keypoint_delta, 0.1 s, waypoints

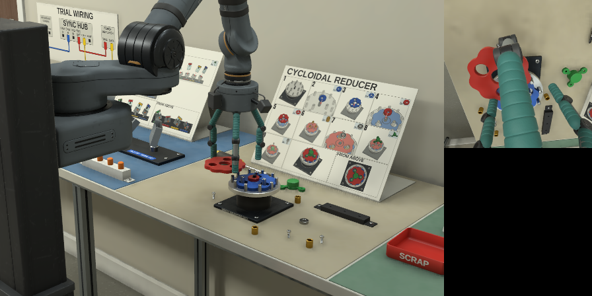R 38 555 1540, -1 100 0, 4 0 100, 112. Base. Camera 655, 0 32 95, 100 -1 0

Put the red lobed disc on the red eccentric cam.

R560500474502501509504500494 B500500500
